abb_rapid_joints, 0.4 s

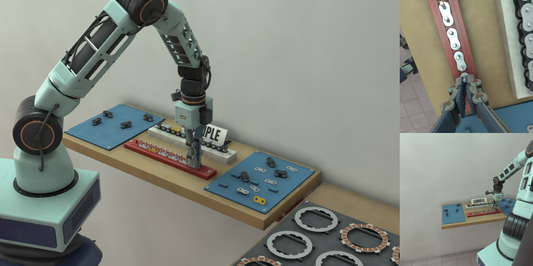R joints 66 37 38 114 -35 41 -74, 394 -257 916, 0 0 -100, 93 -38 1, 5. Torso joints 397. Base. Camera -1154 -693 1846, 85 23 -47, 26 -97 0
MoveAbsJ [66.1,37.4,38.3,113.7,-35.2,40.6,-73.6], vmax, fine, tool0;
g_MoveTo 5.0;
Set_torso [397.4];
Set_base [0.0,0.0,0.0];

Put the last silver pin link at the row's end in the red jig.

MoveAbsJ [66.1,37.6,38.2,113.6,-35.2,40.6,-73.7], vmax, fine, tool0;
g_MoveTo 25.0;
Set_base [0.0,0.1,0.0];
